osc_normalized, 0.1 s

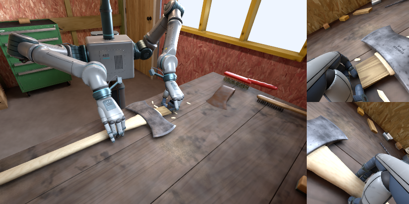R 615 -82 984, 0 0 -100, 96 28 0, 35, tips 10 18 122, 21 69 123, 4 67 123, -13 67 119, -28 100 99. L 543 163 966, 5 -26 -96, -97 -26 2, 5, tips 17 -31 104, 18 -65 104, 6 -36 87, -8 -31 78, -18 -32 70. Camera 1084 -144 1437, -76 33 -57, 37 93 4

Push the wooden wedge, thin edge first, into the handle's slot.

[0.000, 0.000, 0.000, 0.000, 0.000, 0.000, 0.56, 0.000, 0.000, 0.000, 0.000, 0.000, 0.000, 0.000, 0.000, 0.000, 0.000, 0.000, 0.000, 0.000, 0.000, 0.000, 0.006, -0.009, 0.006, 0.000, 0.000, 0.000, 0.88, 0.006, 0.005, -0.001, 0.000, 0.000, 0.000, 0.000, 0.000, 0.000, 0.000, 0.000, 0.000, 0.000, 0.000, 0.000]
